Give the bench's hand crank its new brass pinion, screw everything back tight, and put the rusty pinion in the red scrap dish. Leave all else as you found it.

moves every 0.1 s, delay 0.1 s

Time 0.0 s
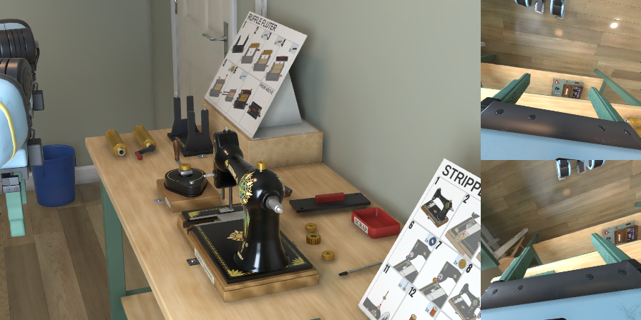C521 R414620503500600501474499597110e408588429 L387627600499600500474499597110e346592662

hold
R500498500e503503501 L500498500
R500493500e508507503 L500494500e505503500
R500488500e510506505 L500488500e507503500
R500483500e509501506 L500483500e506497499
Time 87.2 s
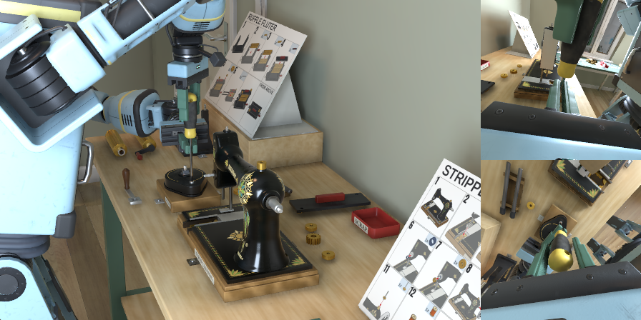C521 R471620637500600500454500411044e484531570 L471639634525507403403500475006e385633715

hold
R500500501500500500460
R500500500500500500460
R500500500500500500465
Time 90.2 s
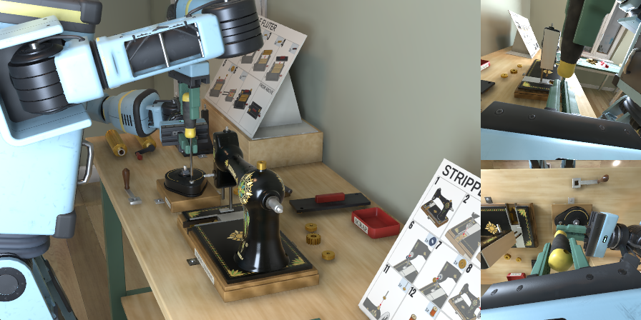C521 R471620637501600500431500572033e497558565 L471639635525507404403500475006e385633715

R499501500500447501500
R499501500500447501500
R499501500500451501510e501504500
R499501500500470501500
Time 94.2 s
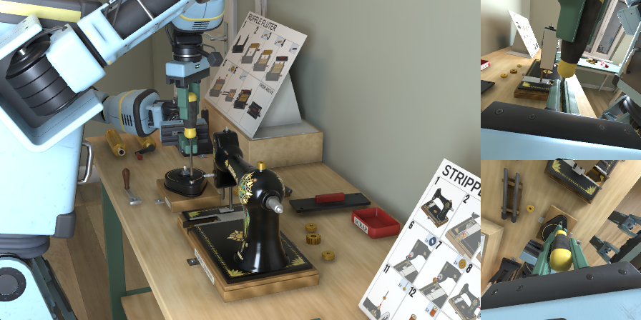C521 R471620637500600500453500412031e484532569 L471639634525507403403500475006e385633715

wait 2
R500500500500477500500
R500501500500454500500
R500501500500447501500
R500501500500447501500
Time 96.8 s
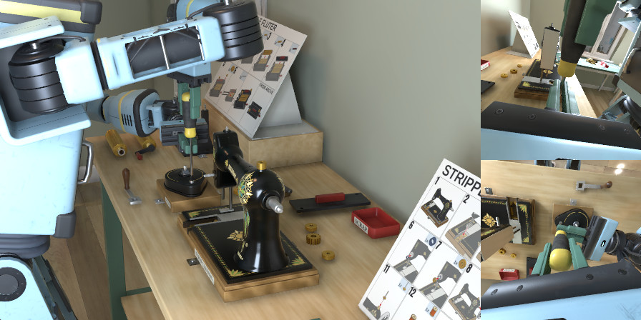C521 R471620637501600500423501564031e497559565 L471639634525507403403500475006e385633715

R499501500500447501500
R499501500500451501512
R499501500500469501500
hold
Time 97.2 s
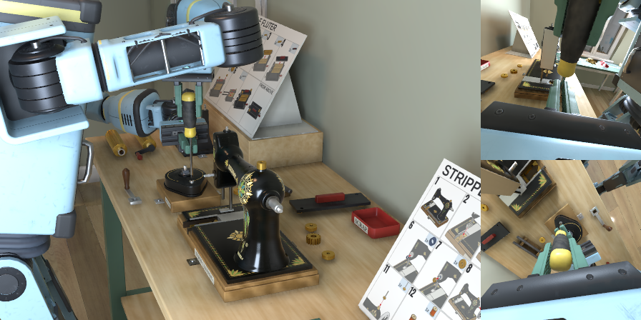C521 R471620637500600500400500495043e497562565 L471639635525507404403500475006e385633715

R500499500
R500499500500504500500
R500500500500523500500
R500500500500543500500e499492500
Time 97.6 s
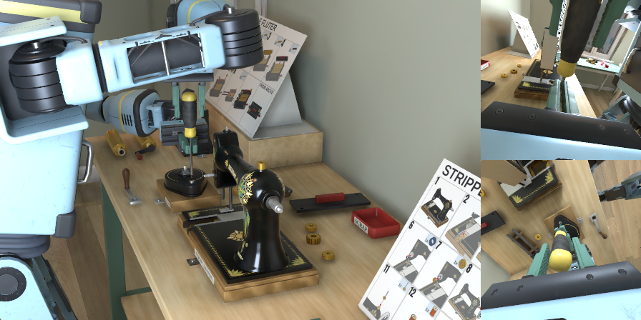C521 R471620637500600500400500499043e497562565 L471639635525507403403500475006e385633715

R500500500500552500500
R500500500500553500500
R500500500500554500500
R500500499499554500500
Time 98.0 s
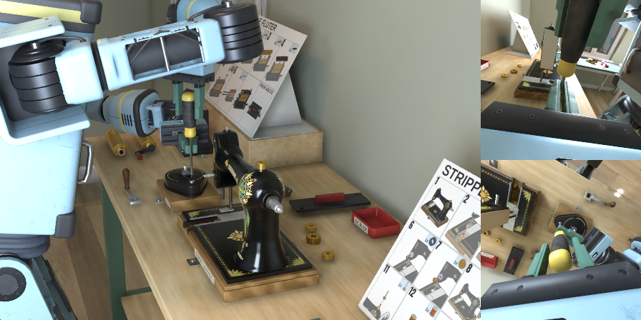C521 R471620637500600500428500569043e497559565 L471639635525507403403500475006e385633715

R500500499499554500500e498490501
R500500500500553500500
R500500500500553499500
R500500500500554499500
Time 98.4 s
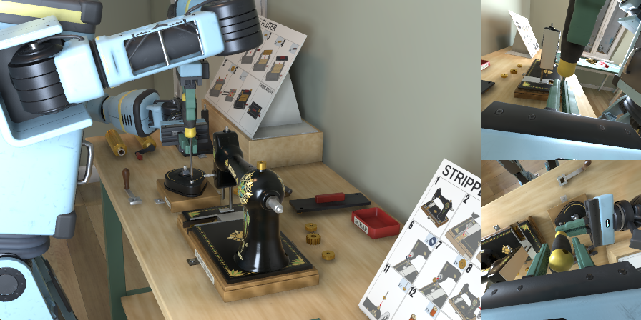C521 R471620637500600500502500600043e496555566 L471639635525507403403500475006e385633715

R500500500500554500500
R500500500500553500500e497489500
R500499500500554500500
R500499500500554500500
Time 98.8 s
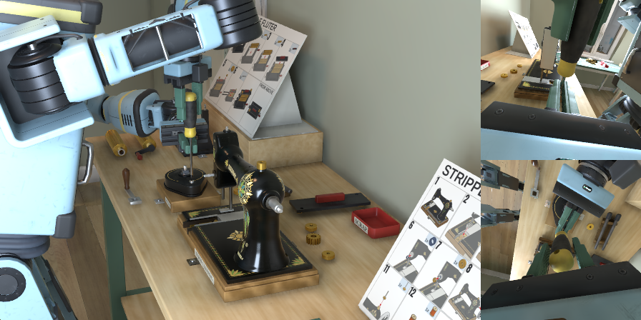C521 R471620637500600500575500567043e495551566 L471639635525507403403500475006e385633715

R500500500500554500500
R500500500499554500500e495488502
R500500500500553500500
R500500500500553499500
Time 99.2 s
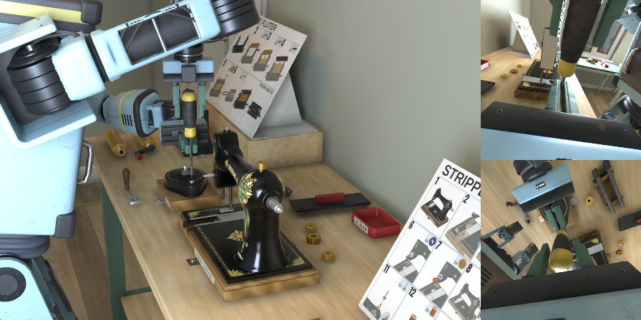C521 R471620637500600500599500490043e493546566 L471639635525507403403500475006e385633715

R500501500499554500500
R500500500499554500500
R500499500500553500500e492484502
R500499500500553499500
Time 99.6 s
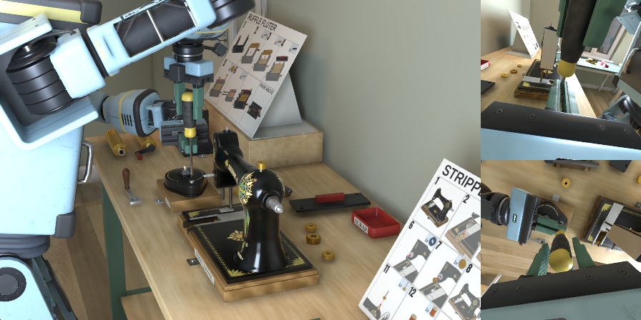C521 R471620637499600500561500420043e490541567 L471639635525507403403500475006e385633715

R500500500500554499500
R500501500500554500500
R500500500499554500500
R500500499499549500500
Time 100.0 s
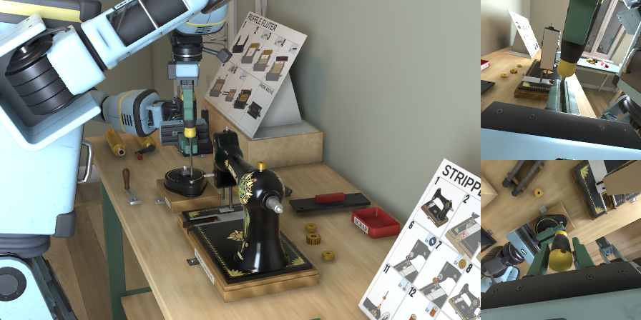C521 R471620637500600500482500402043e486534569 L471639635525507403403500475006e385633715

R500500500500530500500
R500500500500510500500
hold
R500499500500500500460
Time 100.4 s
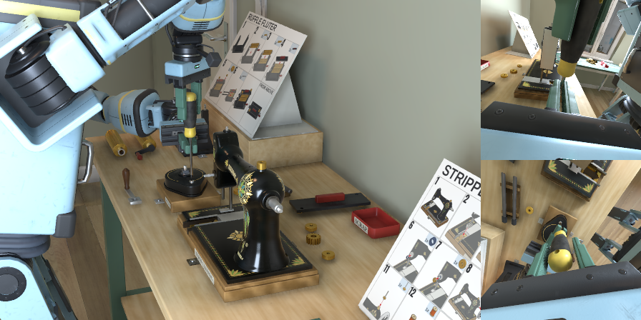C521 R471620637500600500447500415043e485532569 L471639635525507403403500475006e385633715

R500499500500500500460
R500500500500500500460
R500501500500500500467
hold
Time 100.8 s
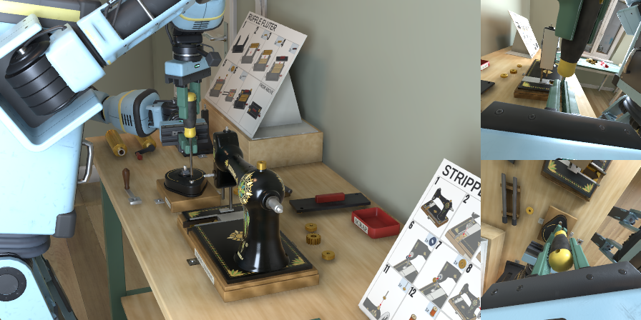C521 R471619637500600500447500415032e485532569 L471639634525507403403500475006e385633715

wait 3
R500501500500477500500
R500501500500454500500
R500502500501446501500
R500502500501446501500e509514496
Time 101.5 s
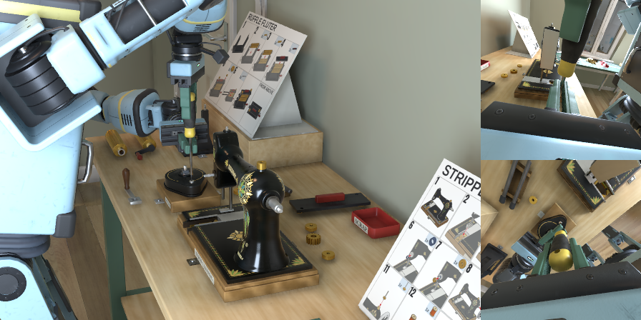C521 R471620637500600500499500400032e488537568 L471639634525507404403500475006e385633715

R500502500501446501500
R500502500501445501500
R500501501501445501500
R499501501501446501500
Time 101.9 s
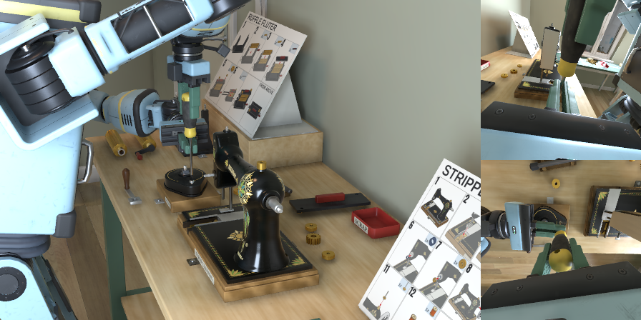C521 R471619637500600499572499431032e491543567 L471639634525507404403500475006e385633715

R499501500501446501500
R499501500501445502500
R499501501501445502500e506512497
R499501501501446502500
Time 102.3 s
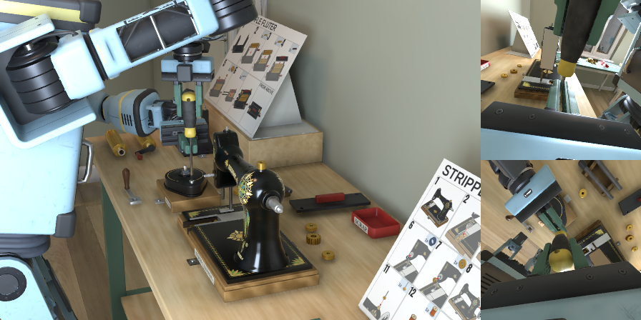C521 R471619637501600499600499506032e493548566 L471639634525507403403500475006e385633715

R499501500501446502500
R499501500501446502500
R499501500500446502500e503510498
R498501500500445502500
